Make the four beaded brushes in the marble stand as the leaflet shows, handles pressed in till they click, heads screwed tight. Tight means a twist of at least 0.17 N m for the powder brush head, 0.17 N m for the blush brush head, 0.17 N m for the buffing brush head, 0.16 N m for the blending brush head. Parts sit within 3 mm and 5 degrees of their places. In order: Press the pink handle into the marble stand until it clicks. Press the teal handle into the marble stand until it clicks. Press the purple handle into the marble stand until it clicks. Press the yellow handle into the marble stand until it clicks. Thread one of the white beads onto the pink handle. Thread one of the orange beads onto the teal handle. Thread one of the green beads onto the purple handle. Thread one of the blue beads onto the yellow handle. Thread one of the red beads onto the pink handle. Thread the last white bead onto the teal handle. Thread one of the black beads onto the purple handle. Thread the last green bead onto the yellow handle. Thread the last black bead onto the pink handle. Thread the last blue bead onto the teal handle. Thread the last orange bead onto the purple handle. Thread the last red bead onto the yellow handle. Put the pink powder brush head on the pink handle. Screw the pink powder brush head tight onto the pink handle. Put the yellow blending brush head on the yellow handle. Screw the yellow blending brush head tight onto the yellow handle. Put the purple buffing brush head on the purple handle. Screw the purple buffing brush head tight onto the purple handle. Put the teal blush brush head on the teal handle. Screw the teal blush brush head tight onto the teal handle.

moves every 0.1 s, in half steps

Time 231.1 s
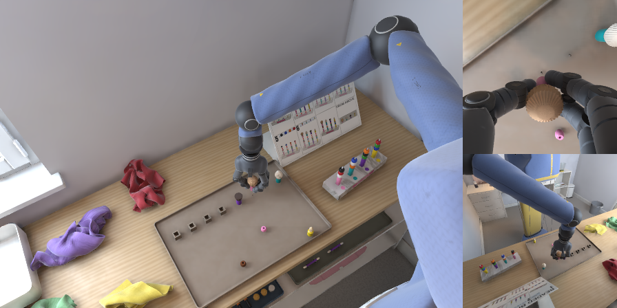C552 R504796445500600501600501490008t500485676i515516678m485514678e595650451

hold
hold
Rt500506497i500494498m500495498
R505494498500498500500t500507497
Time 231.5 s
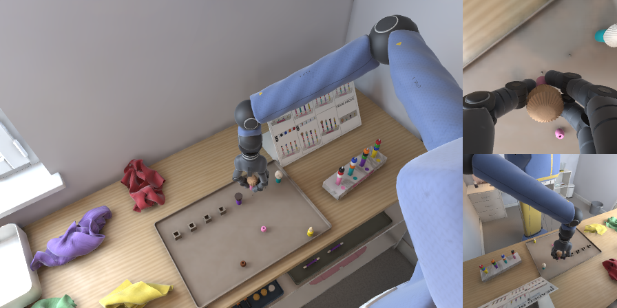C552 R504796445500600500600500490007t500485676i515516678m485514678e595650451

R530484499500488500500
R555476500500476500500m500495498e550476502
R577468502500468500500e566470501
R588466503501466498500e580466499
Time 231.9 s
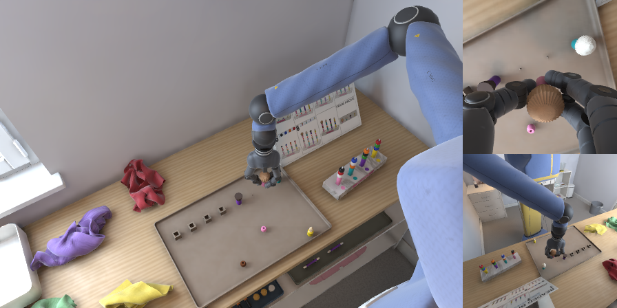C552 R517790446500600501600500509007t500485676i515516678m485514678e605644452

R589464501501464498500
R588462503501462498500
R588462503501462498500
R590466502501462498500e609506482
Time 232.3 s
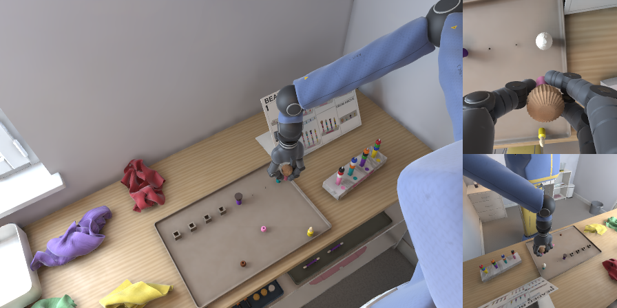C552 R537783447500600502593499537007t500485676i515516678m485514678e625638450

R589464503501462498500e607504476
R589466503501464498500e597494474
R588464503501462498500e604508468
R588464503499462497500e605512462
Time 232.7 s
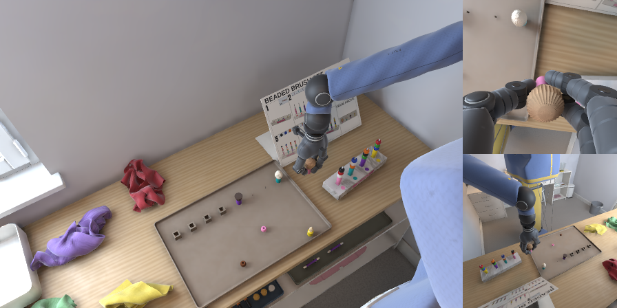C552 R557776448500600502578499562007t500485676i515516678m485514678e649639443

R589464503501462498500e601496458
R589464503501464498500
R588464503501464498500
R584468501501464498500
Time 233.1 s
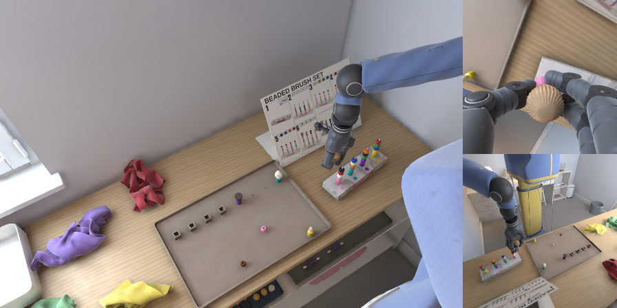C552 R577768449499600503558498582007t500485676i515516678m485514678e672638433

R566484501501472498500
R545500500499482497500
R520504501499490497500
hold
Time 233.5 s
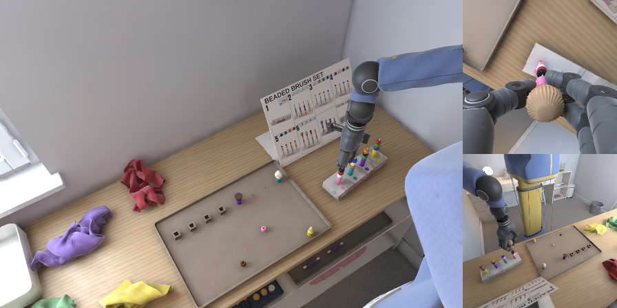C552 R585768449500600502547498588007t500485676i515516678m485514678e681639427

hold
hold
hold
hold
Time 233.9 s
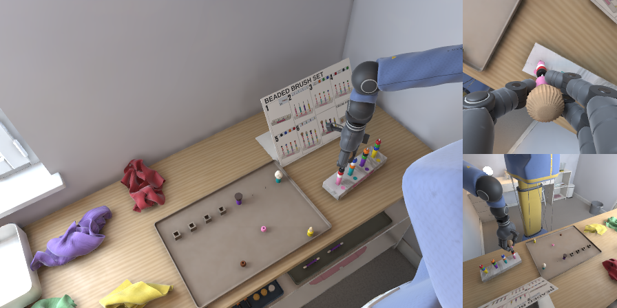C552 R585768449500600502547498588007t500485676i515516678m485514678e681639427

R500512496503500499500
R499526497504500497500
R499524497502500496500
R499514497
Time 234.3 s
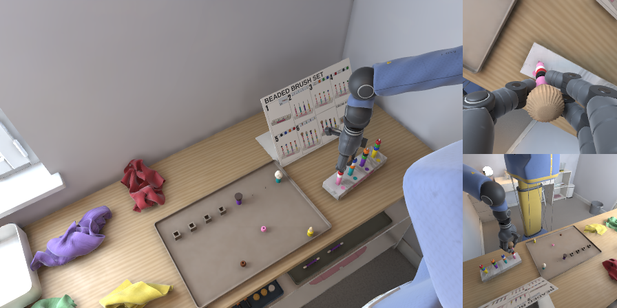C552 R585773450502600503547496588007t500485676i515516678m485514678e679640429

R502510496
R502508496
R500506500496500503500
R499506502494500504500
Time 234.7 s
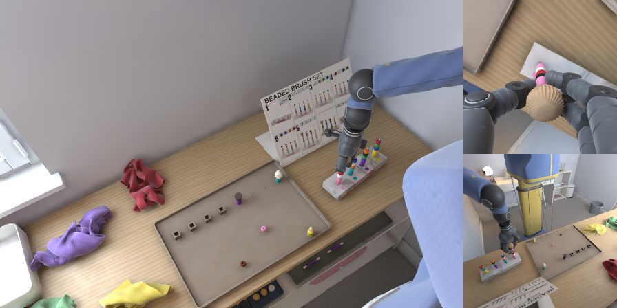C552 R585775450501600502547498588007t500485676i515515678m485513678e678641429

R500502500496502503500
R501500498499508502500
R500500500500540500500e499500502
R498500499500576500500
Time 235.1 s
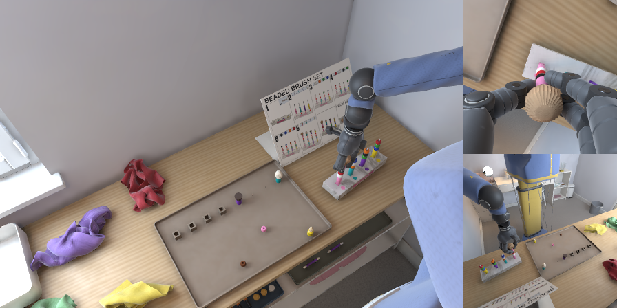C552 R585775450501600500564499577007t500485676i515515677m485513678e679641429

R498500499500592500500
R500500500500596500500e502502501
R500500500500598500500
R501500498500596500500
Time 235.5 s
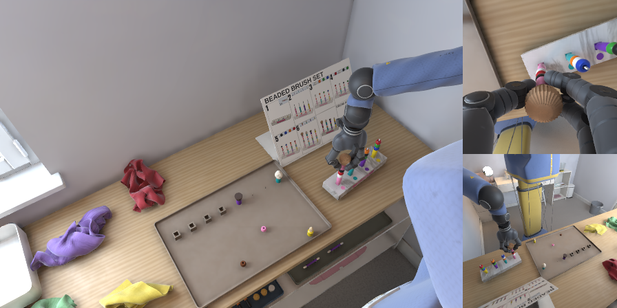C552 R585776450500600500599500516007t500485676i515515677m485513678e678641429

R503500499500596500500
R503500499500596500500e502500501
R502500496500596500500
R502500496500596500500
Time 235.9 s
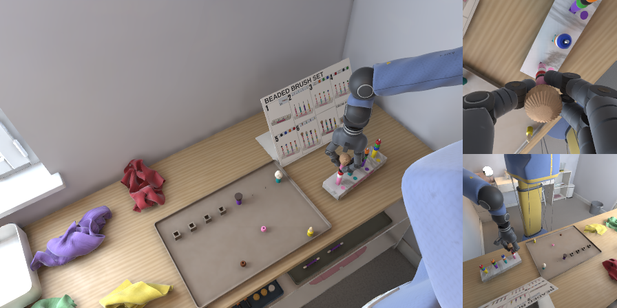C552 R585776451500600500585500447007t500484676i515514677m485513677e679642429

R504500497500596500500
R504500497500596500500
R503500495500596500500e500502500
R503500495500596500500
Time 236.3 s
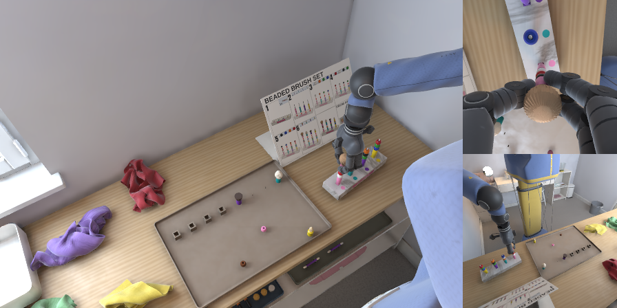C552 R585776451500600501528501404007t500484676i515514677m485513677e680643428

R503500495500596500500
R503500495498596499500
R501500494498596499500e499502502
R502500492500594500500
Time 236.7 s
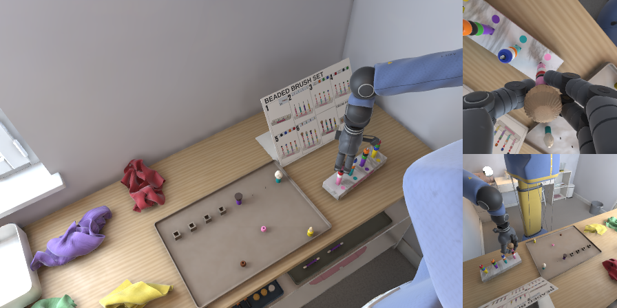C552 R586776451500600501458501409007t500484676i515514677m485513677e680643428

R502500492500596500500
R502498492500596500500e503502499
R500500491500594500500
R499500493499596502500
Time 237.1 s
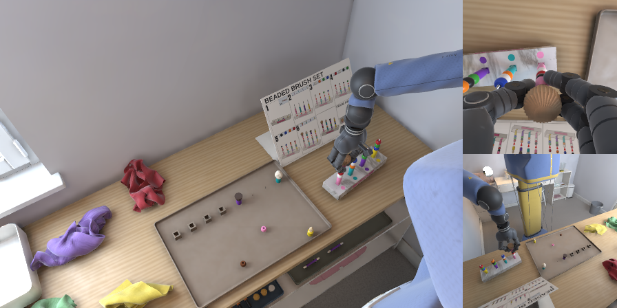C552 R586776451501600501409501459007t500484676i515514677m485512677e680644428

R499498493499596502500
R499498493500596500500e499498502
R499500493500596500500
R496498494499596502500
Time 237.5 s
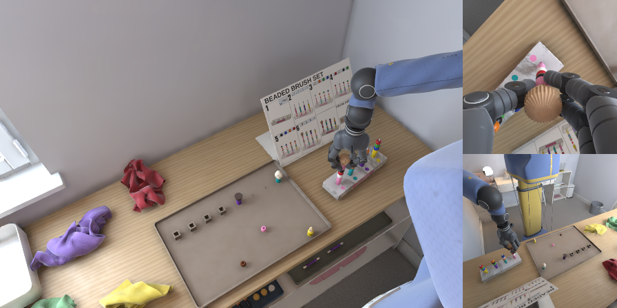C552 R586776451501600501404500529007t500484676i515514677m485513677e681644428

R496498494499596502500
R496500494500596500500
R496498494500596500500e496500503
R495498496499596502500
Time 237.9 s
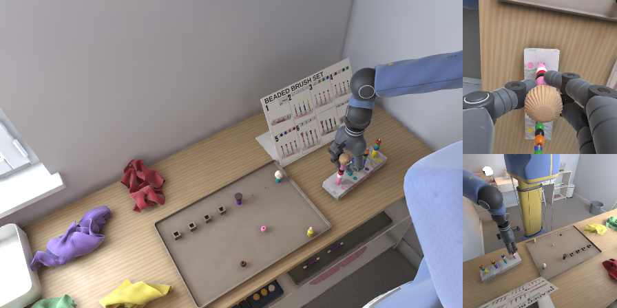C552 R586776450501600501448500585007t500484676i515514677m485513677e681645428

R495498496499596502500
R497498496500592500500
R496498498500564500500
hold
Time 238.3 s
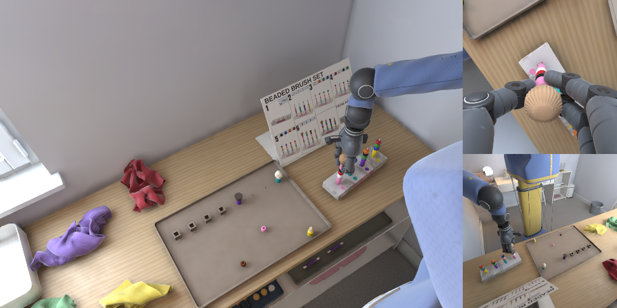C552 R586776450501600500498500600007t500484676i515514677m485513677e681646427

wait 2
Rt500505498i500497499m500498499
Rt500501500i500499500m500499500
Rt500499500i500501500m500501500
Rt500497500i500503500m500503500
Rt500496500i500504500m500504500
R499498497500492500500t500496500i500506500m500507500
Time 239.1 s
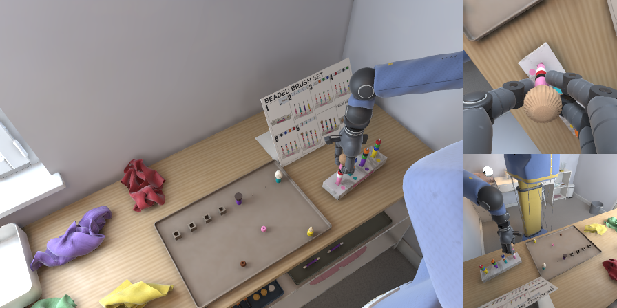C552 R585776450501600500500500600013t500481676i515517677m485515677e681646427

R500498496500460500500t500497500m500507500e500496500
R502496496502426501500t500498500m500504500
R501496498502410501500i500501501m500502501
R502498496500408500500
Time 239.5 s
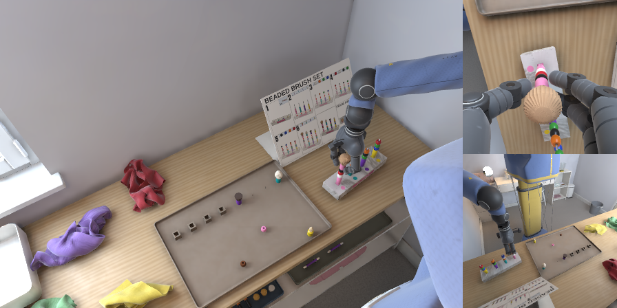C552 R586776450500600501454500589021t500478676i515521678m485521678e681645427

R501496498501410498500e499496502
R501496498501408498500
R500496500500408500500
R501498498500408500500e500496500
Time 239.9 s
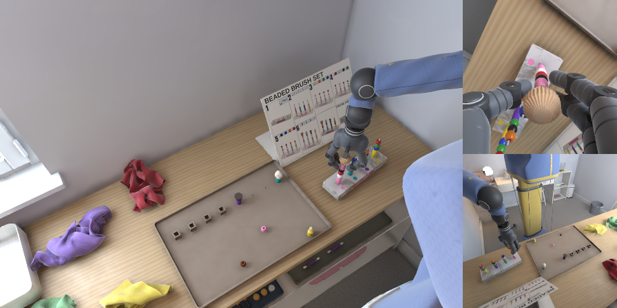C552 R586776450500600500408500539021t500478676i515521678m485522678e681645427

R501498498500408500500
R499496497501406498500
R499496497501404498500
R498496499500406500500e499494502
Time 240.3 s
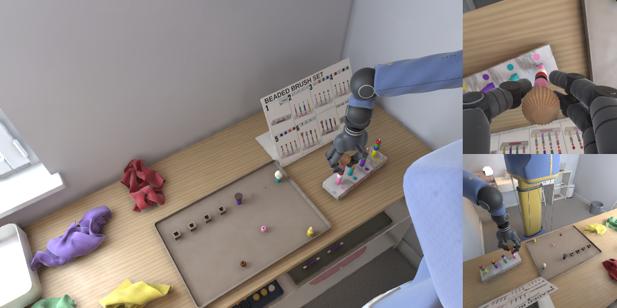C552 R586776450501600500405501469021t500478676i515521678m485522678e680644428

R500498500500406500500
R498496499500404500500
R499496497500404500500
R497496496502404501500
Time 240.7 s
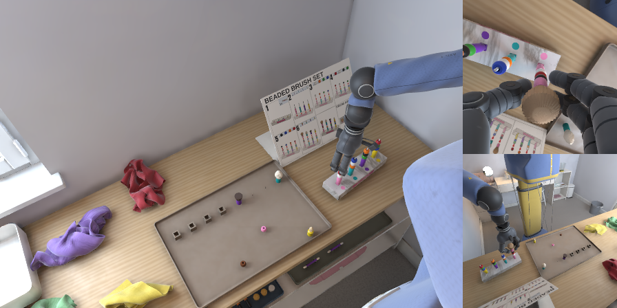C552 R586776451500600500449500414021t500478676i515521678m485522678e680643428

R497498496502404501500e496492503
R499498497501404498500
R496496498501404498500
R497498496500404500500
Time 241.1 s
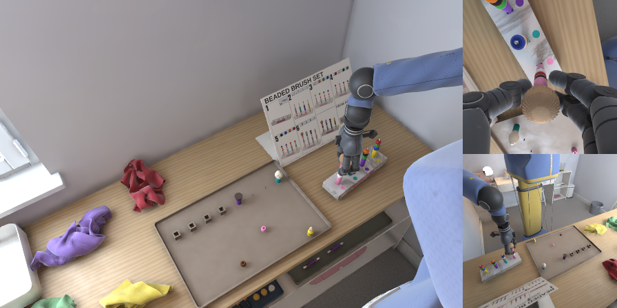C552 R585776451501600500511500401021t500478676i515521678m485522678e679642429

R497496496500404500500
R499496497500404500500
R497496496500404500500e499496502
R498496495502404501500
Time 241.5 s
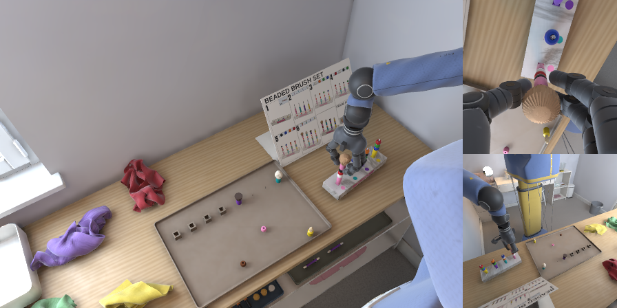C552 R585776451501600500581499441021t500478676i515521678m485522678e679642429

R498496495502404501500
R503498495500404500500e497496501
R500498496500404500500
R499496497500404500500
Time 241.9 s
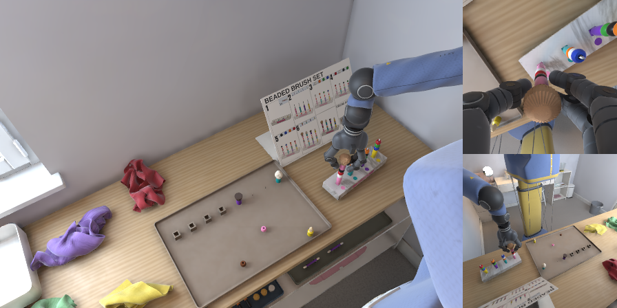C552 R585776450500600500600500509021t500478676i515521678m485522678e679641429

R503498495501404498500t500504500i500495500m500495500
R502496496500404500500t500505500i500494500m500494500e500498500
R500496496500406500500i500494500m500494500
R500496496500438500500t500505500i500495500m500495500
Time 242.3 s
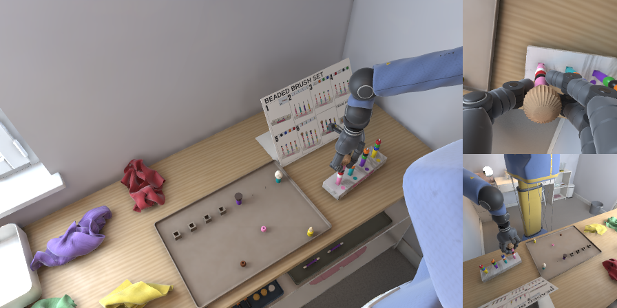C552 R585776450501600500568499573012t500482677i515516678m485516678e679641429

R500498496500478500500t500505498i500495498m500496498
Rt500515493i500487494m500488495
Rt500516492i500487493m500488494
Ri500487495
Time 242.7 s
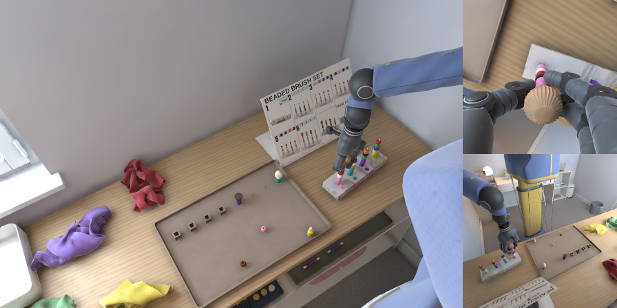C552 R585776450501600500561500580006t500485675i515514677m485513677e679641429

Rt500516493i500487495m500489495
R501494498502502501500t500517492i500485494m500487495
R499494497500532500500
R499494497500572500500t500518492e498496504
R498494499500594500500t500521490i500483493m500485494
